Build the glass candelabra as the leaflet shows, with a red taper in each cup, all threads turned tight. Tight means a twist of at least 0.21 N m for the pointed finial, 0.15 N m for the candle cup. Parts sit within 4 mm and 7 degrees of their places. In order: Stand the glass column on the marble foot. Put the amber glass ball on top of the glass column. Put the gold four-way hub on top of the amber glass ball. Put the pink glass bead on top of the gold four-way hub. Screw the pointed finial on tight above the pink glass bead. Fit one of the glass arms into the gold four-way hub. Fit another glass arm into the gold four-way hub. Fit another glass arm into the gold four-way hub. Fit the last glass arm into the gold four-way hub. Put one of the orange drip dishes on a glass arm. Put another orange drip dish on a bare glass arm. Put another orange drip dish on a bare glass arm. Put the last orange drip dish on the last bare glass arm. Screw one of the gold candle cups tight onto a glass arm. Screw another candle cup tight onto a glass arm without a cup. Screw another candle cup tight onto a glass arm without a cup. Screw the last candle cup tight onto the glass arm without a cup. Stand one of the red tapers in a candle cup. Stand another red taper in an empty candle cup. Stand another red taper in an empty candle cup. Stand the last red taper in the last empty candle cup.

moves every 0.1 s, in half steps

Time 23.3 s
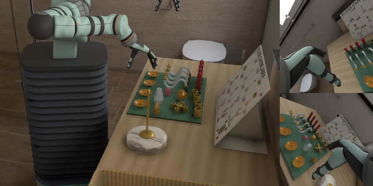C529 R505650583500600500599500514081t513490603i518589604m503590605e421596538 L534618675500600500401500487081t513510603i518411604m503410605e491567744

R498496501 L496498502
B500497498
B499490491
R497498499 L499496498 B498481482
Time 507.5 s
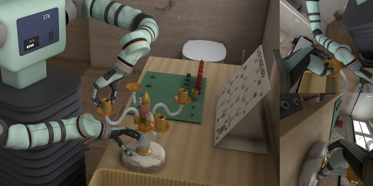C529 R499695509574558468545492589080t502494603i513589604m503585605e398651464 L476642495503600500593497535022t513479604i521446606m505444606e506604572

L502498499503564501500
L500498500502548499500t499487496i499506498m500508497
L501498502502526499500t500495499i500502500m500503499
Lt501500500i500499500m499500500
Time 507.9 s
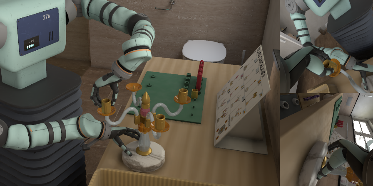C529 R499695509574558468545492589080t502494603i513589604m503585605e398651464 L476642495502600500600498500023t512480604i521445605m506443606e501603564

L501498502500502500500t501501500i500498500m499499500
Lt501502500i500498500m500498500
Lt500502500i500498500m500498500
Lt500505500i500493500m500494500
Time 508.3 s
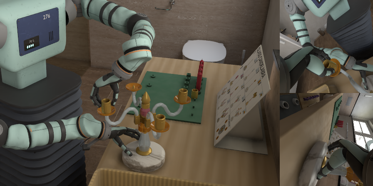C529 R499695509574558468545492589080t502494603i513589604m503585605e398651464 L476642495502600500600498499028t513482604i521443605m505441606e501603563

Lt500508500i499490500m500491499
Lt500506500
hold
Lm500499500
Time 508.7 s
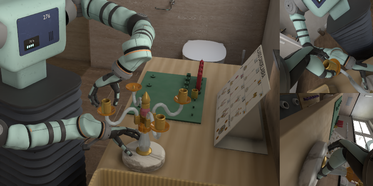C529 R499695509574558468545492589080t502494603i513589604m503585605e398651464 L476642495502600500600498499044t513489605i520433605m505432605e501603563

hold
hold
L498498501500498500500
L500498500500486500500
L500498500500468500500
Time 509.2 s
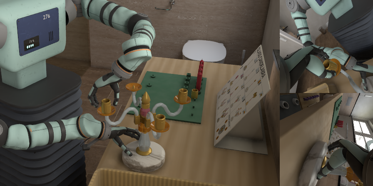C529 R499695509574558468545492589080t502494603i513589604m503585605e398651464 L476642495503600501600497507044t513489605i520433605m505433605e501603564

L501498502500438500500
L501498502499410498500
L501498502497396499500
L500498500496394500500
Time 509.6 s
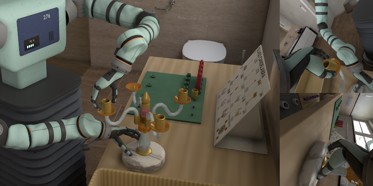C529 R499695509574558468545492589080t502494603i513589604m503585605e398651464 L476643495503600502573496568044t513489605i520433605m505433605e508603577

L500498500496394500500
L499498498496396500500e514464527
L497496499495396498500
L499496498496394497500
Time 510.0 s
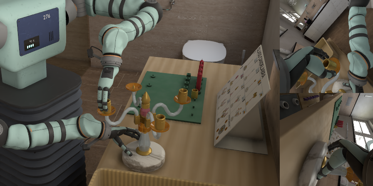C529 R499695509574558468545492589080t502494603i513589604m503585605e398651464 L476643495503600502502498600044t513489605i520433605m505433605e511596582

L499496498496394497500
L501498497496394497500t500497500i500503500m500503500
L502498499496394497500t500494500i500505500m500505500
L502496499496398497500i500505500m500505500
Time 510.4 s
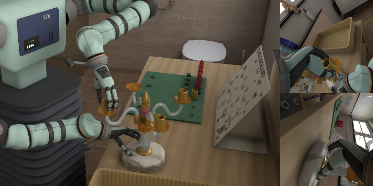C529 R499695509574558468545492589080t502494603i513589604m503585605e398651464 L476643494501600501430500571037t513486605i520436605m505436605e506586571

L502496499498414496500t500495500i500505500m500505500
L500496500500436496500t500496500i500505500m500505500
L501496502501464497500t500496500i500505500m500505500
Lt500496500i500505500m500505500
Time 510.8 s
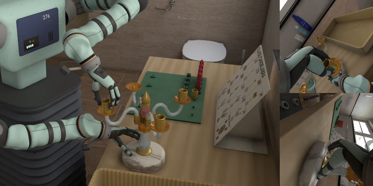C529 R499695509574558468545492589080t502495603i513589604m503585605e398651464 L476643494502600501408501538027t513481605i520442605m505441605e497578560

Lt500496500i500505500m500505500
Lt499500500m501500500
L500498500500502500500t500493499i500503499m500503499
L500498500500506500500t501486496i499505498m500506497
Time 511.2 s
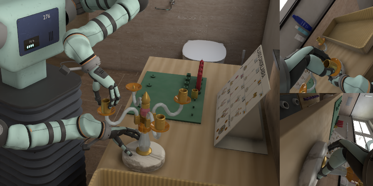C529 R499695509574558468545492589080t502494603i513589604m503585605e398651464 L476643494502600501408502539024t513480605i520444606m505443605e497577560

L501498502500520500500t502480494i499508497m499508496
L501498502500538500500t501482495
L499498503502556499500t501482495i499509498m500509497
L499498503503572501500
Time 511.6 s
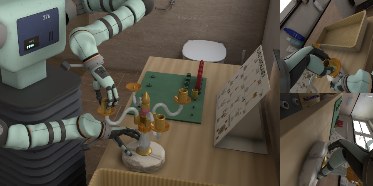C529 R499695509574558468545492589080t502494603i513589604m503585605e398651464 L476643494503600502426501568022t513479604i520444605m505443605e502582565

L501498502501578502500
L501498502501578502500
L499498503501578502500
L501498502501580502500
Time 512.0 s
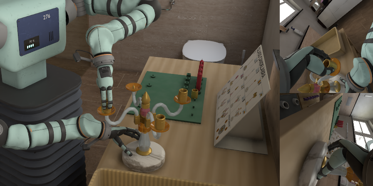C529 R499695509574558468545492589080t502494603i513589604m503585605e398651464 L476643495503600502477499597022t513479604i521444606m506443605e510592578

L500498500501580502500e514534536
L500498500502580504500
L501498502502578504500
L501496502501578502500
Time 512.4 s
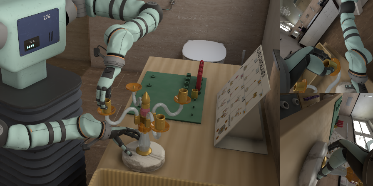C529 R499695509574558468545492589080t502494603i513589604m503585605e398651464 L476642495503600501537498593022t514479604i521444606m506443605e512597583

L500498500503580501500
L500498500503580501500
L500498500503578501500
L500498500503578501500
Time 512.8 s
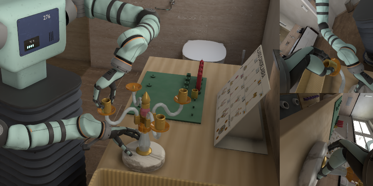C529 R499695509574558468545492589080t502494603i513589604m503585605e398651464 L476642495503600501583497556022t514479604i521444606m506443605e509602577

L498498501503580501500
L499498503503578501500
L501498502503564501500
L500498500502548499500t500487497i499507498m499507498
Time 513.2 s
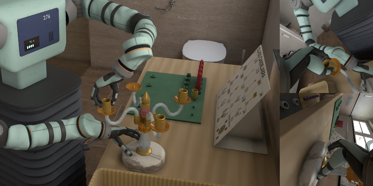C529 R499695509574558468545492589080t502494603i513589604m503585605e398651464 L476643495502600500600498507022t514479604i521444606m506443605e503603566

L498498501502528499500t500495499i500502499m500502499
Lt500501500i500499500m500499500
Lt500501500i500498500
Lt500501500i500498500m500498500
Lt500502500i500498500m500498500
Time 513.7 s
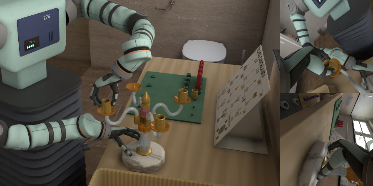C529 R499695509574558468545492589080t502494603i513589604m503585605e398651464 L476642495502600501600498499027t514481605i521442605m506441605e501602563

Lt500505500i500493500m500494500
Lt500509500i500490500m500492500
Lt499506500i499492500
hold
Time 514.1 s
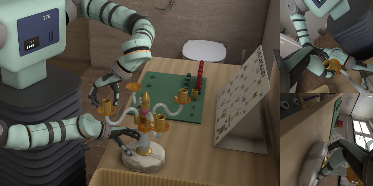C529 R499695509574558468545492589080t502494603i513589604m503585605e398651464 L476642495502600501600498499043t513488605i520433606m506433605e501602563

hold
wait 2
L501498502500498500500
L503498501500486500500
L502498499500470500500
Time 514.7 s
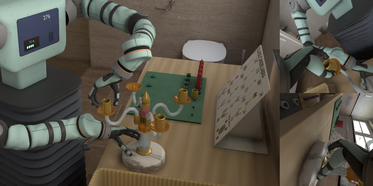C529 R499695509574558468545492589080t502494603i513589604m503585605e398651464 L476642495502600501600497507043t513489605i520432606m506433605e501602564

L500498500497438499500
L501498502497410499500
L501498502497398499500
L501498502496394500500
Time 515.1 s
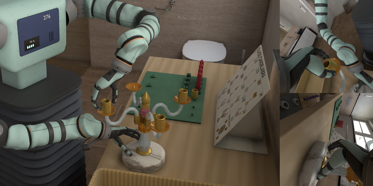C529 R499695509574558468545492589080t502494603i513589604m503585605e398651464 L476643495504600502574496567043t513489605i520432606m506433605e509602576

L500498500496394500500
L497498499496394500500e512462528
L497498499496394500500
L500498500496394500500
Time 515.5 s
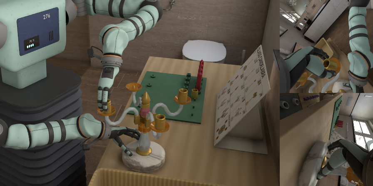C529 R499695509574558468545492589080t502494603i513589604m503585605e398651464 L476643495502600502502498600043t513489605i520432606m506433605e511594582

L500498500497394499500
L499496498496394497500t500496500i500503500m500503500
L501496497498394496500t500494500i500505500m500505500
L501496497498396496500t500494500i500505500m500505500
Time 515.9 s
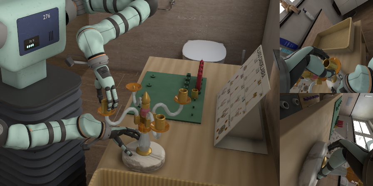C529 R499695509574558468545492589080t502494603i513589604m503585605e398651464 L476643494501600501430499571036t513485605i520436606m506436605e506585571

L502496499498414496500t500495500i500505500m500505500
L502496499500436496500t500495500i500506500m500505500
L501498502500464496500t500496500i500506500m500505500
Lt500495500i500506500m500505500
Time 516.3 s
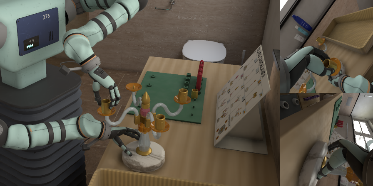C529 R499695509574558468545492589080t502494603i513589604m503585605e398651464 L476643494502600501408502538026t513480605i520442606m506441606e497576560

L501498502500500500500t500499500i500506500m500501500
Lt500496499i500502499m500502499
Lt501489497i499504498m500505498
L501498502500504500500t502482495i499506498m499508497
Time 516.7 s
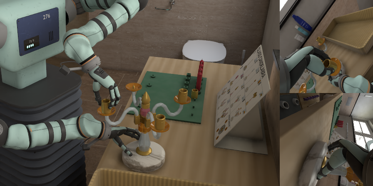C529 R499695509574558468545492589080t502494603i513589604m503585605e398651464 L476643494502600501408502539024t513479605i520444605m506442605e497576560

L501498502502520499500t501486497m499506498
L501498502502538499500t501487497
L501498502501558502500t500486496i499507498m500507498
L501498502501572502500t500485496i499508498
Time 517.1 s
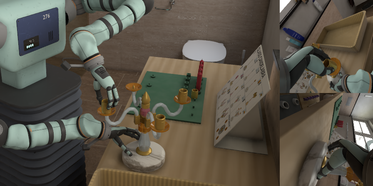C529 R499695509574558468545492589080t502494603i513589604m503585605e398651464 L476643494502600502427501568023t513479605i520444605m505443605e502581565

L501498502501578502500t500484495i499509497m500508497
L501498502501580502500t500482495m500509497
L501498502501580502500
L501498502501580502500i499509498
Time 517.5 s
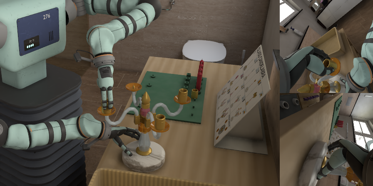C529 R499695509574558468545492589080t502494603i513589604m503585605e398651464 L476643494503600502478499598022t513478605i520444605m505443605e510590578

L500498500501580502500
L500498500501578502500
L501498502501578502500
L501496502501580502500e498534496
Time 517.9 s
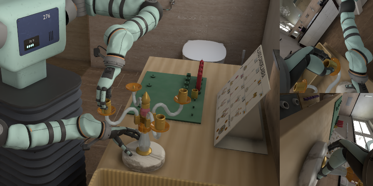C529 R499695509574558468545492589080t502494603i513589604m503585605e398651464 L476643495503600501537498593022t513478605i521444605m505443605e512595583

L500498500502580504500
L500498500502580504500
L500498500503580501500
L498498501503580501500
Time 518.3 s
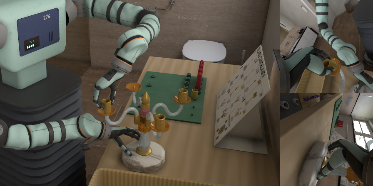C529 R499695509574558468545492589080t502494603i513589604m503585605e398651464 L476643495503600501584497555022t513478605i521444605m505443605e509602577

L500498500503578501500
L500498500503576501500
L500498500503564501500
L500496500503548501500t501487497i498507498m500507498
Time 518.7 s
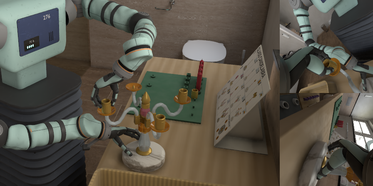C529 R499695509574558468545492589080t502494603i513589604m503585605e398651464 L476643494502600501600498506022t513478605i521444605m505443605e503602566

L499496503502528499500t500496499i499502499m500502499
L499498503t500501500i500499500m500499500
Lt500501500i501499500
Lt500501500i501498500m500498500
Lt500502500i500498500m500498500
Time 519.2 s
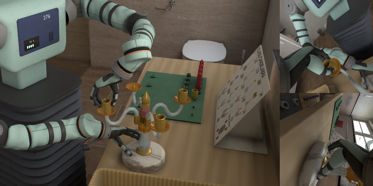C529 R499695509574558468545492589080t502494603i513589604m503585605e398651464 L476643495503600501600497498027t513481605i521442605m505440606e501601563

Lt500505500i500494500m500494500
Lt500509500i499491500m500491500
Lt500507500m500494500
hold
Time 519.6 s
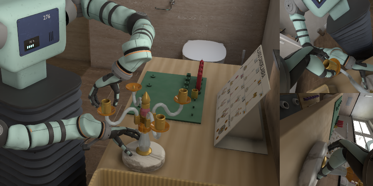C529 R499695509574558468545492589080t502494603i513589604m503585605e398651464 L476643495503600501600497498042t513488605i520433605m505433606e501601563

hold
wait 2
L500498500498486501500
L498498501498468501500
L499498503500438500500
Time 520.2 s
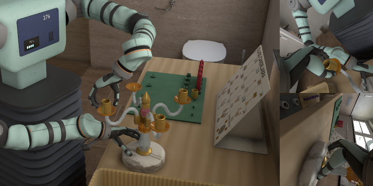C529 R499695509574558468545492589080t502494603i513589604m503585605e398651464 L476643494502600501599497510044t513489605i520432605m505433606e502602565

L501498502500410500500
L501498502497398499500
L500498500496394500500
L500498500496394500500
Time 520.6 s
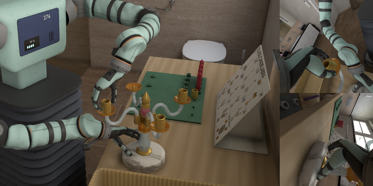C529 R499695509574558468545492589080t502494603i513589604m503585605e398651464 L476643494503600502567497575044t513489605i520432605m505433606e510600579

L500498500496394500500
L497498499497394499500
L497496499497396499500
L501496497496394497500
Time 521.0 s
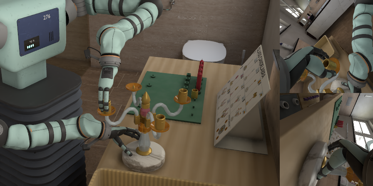C529 R499695509574558468545492589080t502494603i513589604m503585605e398651464 L476643495501600502493498600044t513489605i520432605m505433606e511590581

L501496497496394497500t500496500i500503500m500503500
L501496497496394497500t500494500i500505500m500505500
L502498499498396496500i500505500m500505500
L502496499500414496500t500495500i500505500m500506500
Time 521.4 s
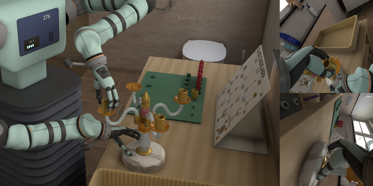C529 R499695509574558468545492589080t502494603i513589604m503585605e398651464 L476643494500600501424500564035t513484605i520437605m505437606e503580566

L502496499500436496500t500495500i500505500m500506500
L501496502501464497500t500495500i500505500m500506500
Lt500495500i500505500m500506500
Lt500500499i500505500m500501500
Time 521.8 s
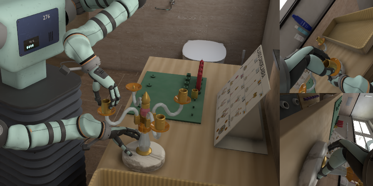C529 R499695509574558468545492589080t502494603i513589604m503585605e398651464 L476643494502600501408501538026t513480605i520442605m505442606e496574559

L501498502500502500500i500506500m500500499
Lt500493498i500502499m500505498
L501498502500504500500t501482496i499505498m500509497
L501498502500520500500t502477494i499507497m500512496
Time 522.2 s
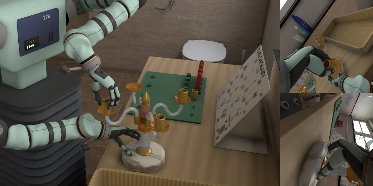C529 R499695509574558468545492589080t502494603i513589604m503585605e398651464 L476643494502600501408501540023t513480604i520445605m505443605e496575560

L500498500500538500500i499508497m500511496
L501498502503556501500t501479494i499510498m500512496
L499498503503568501500i498510497
L499498503501574502500t502477492i498511497m499513495
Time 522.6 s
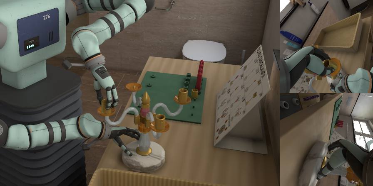C529 R499695509574558468545492589080t502494603i513589604m503585605e398651464 L476643494502600502431500572022t513479605i521445605m505443606e504581568

L501498502501576502500t502474490i498512496m499514494
L501498502501578502500t502473490m500515494
L501498502499578503500
L501498502499576503500
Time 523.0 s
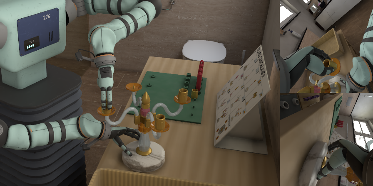C529 R499695509574558468545492589080t502494603i513589604m503585605e398651464 L476643494502600501483499599021t514478605i521445605m505443606e510590579

L498498501501576502500
L500498500501576502500
L500498500501576502500
L500498500501576502500
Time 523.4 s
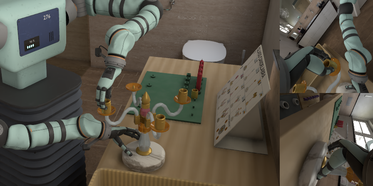C529 R499695509574558468545492589080t502494603i513589604m503585605e398651464 L476643494502600501540498592021t514478605i521445605m506443606e512595583

L500498500501576502500
L498498501503578501500
L498498501502576499500
L500498500500568500500
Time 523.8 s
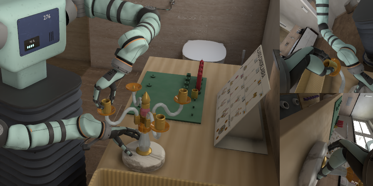C529 R499695509574558468545492589080t502494603i513589604m503585605e398651464 L476643495502600501583498555021t514478605i521445605m506443606e509600576

L500498500500558500500
L498498501502550499500
L499498503502544499500
L499498503502538499500
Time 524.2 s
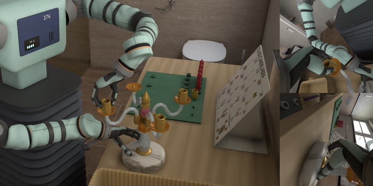C529 R499695509574558468545492589080t502494603i513589604m503585605e398651464 L476643495501600501598499519021t514478605i521445605m506444606e504601568

L500498500502532499500
L500498500502526499500
L500498500501518497500
hold
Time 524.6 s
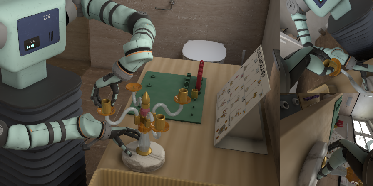C529 R499695509574558468545492589080t502494603i513589604m503585605e398651464 L476643495501600501600499499021t514478605i521445605m506444606e501601563

hold
L499498503500502500500
hold
hold
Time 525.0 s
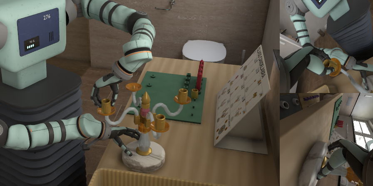C529 R499695509574558468545492589080t502494603i513589604m503585605e398651464 L476643495501600501600499498021t514478605i521445605m506444606e501601563

Lt501479493i498509497m499511496
Lt500493498i499503499m500504499
Lt500501500i500499500m500499500
Lt500501500i500499500
Lt500501500i500498500m500498500
Lt500502500i500498500m500498500
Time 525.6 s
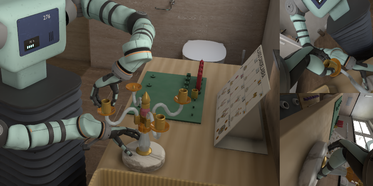C529 R499695509574558468545492589080t502494603i513589604m503585605e398651464 L476643495502600501600498498026t514481605i521443605m506442606e501601563

Lt500505500i500495500m500494500
Lt499508500i500491500m500492499
Lt499506500
Lt499503500i499495500
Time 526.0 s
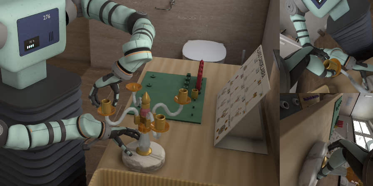C529 R499695509574558468545492589080t502494603i513589604m503585605e398651464 L476643495502600501600499498040t513488605i521435605m506434605e501601563

Lm500499500
hold
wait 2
L501498502499486498500i500499500m500499500
L501498502499468498500
